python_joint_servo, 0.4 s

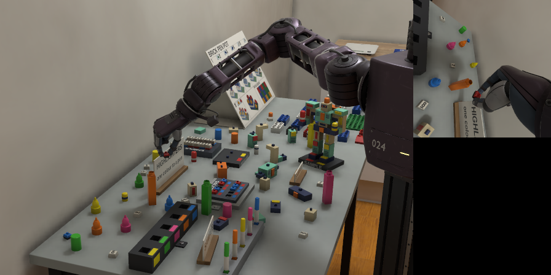R joints 69 116 -94 113 52 -37 32, 285 -560 917, -7 -28 -96, 96 -28 1, 4, tips 13 26 104, 13 48 106, 5 37 54, -8 35 48, -18 35 44. Torso joints 650. Base. Camera 1162 683 1519, -59 -73 -35, -78 63 1
arm.servo_j([1.213, 2.026, -1.637, 1.977, 0.905, -0.643, 0.560])
arm.gripper.move(0.004)
arm.move_thumb(0.013, 0.026, 0.104)
arm.move_index(0.013, 0.048, 0.106)
arm.move_middle(0.005, 0.037, 0.054)
arm.move_ring(-0.008, 0.035, 0.048)
arm.move_little(-0.018, 0.035, 0.044)
torso.move(0.650)
base.move(0.000, 0.000, 0.000)

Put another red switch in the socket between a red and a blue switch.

arm.servo_j([1.391, 2.134, -1.949, 2.215, 0.500, -0.987, 1.174])
arm.gripper.move(0.000)
arm.move_thumb(0.015, 0.043, 0.100)
arm.move_index(0.015, 0.033, 0.100)
arm.move_middle(0.005, 0.037, 0.053)
arm.move_ring(-0.008, 0.036, 0.048)
